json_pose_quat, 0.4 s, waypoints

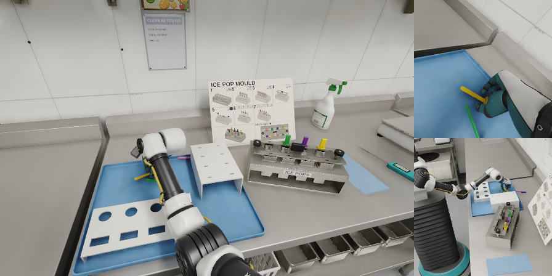R 690 -127 922, 2 16 -99, 98 18 5, 13, tips 15 27 125, 15 66 126, 6 45 70, -10 40 64, -21 39 57. Base. Head -28 31. Camera 98 -45 1447, 73 -40 -55, -47 -88 2
{"arm": {"position": [0.690, -0.127, 0.922], "rotation": [0.045, -0.638, -0.765, -0.070], "gripper": 0.013, "thumb": [0.015, 0.027, 0.125], "index": [0.015, 0.066, 0.126], "middle": [0.006, 0.045, 0.070], "ring": [-0.010, 0.040, 0.064], "little": [-0.021, 0.039, 0.057]}, "base": [0.000, 0.000, 0.000], "head": [-0.486, 0.532]}

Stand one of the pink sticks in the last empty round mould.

{"arm": {"position": [0.690, -0.128, 0.934], "rotation": [0.044, -0.638, -0.766, -0.069], "gripper": 0.012, "index": [0.015, 0.066, 0.125], "middle": [0.007, 0.044, 0.073], "ring": [-0.010, 0.040, 0.065], "little": [-0.021, 0.039, 0.059]}}
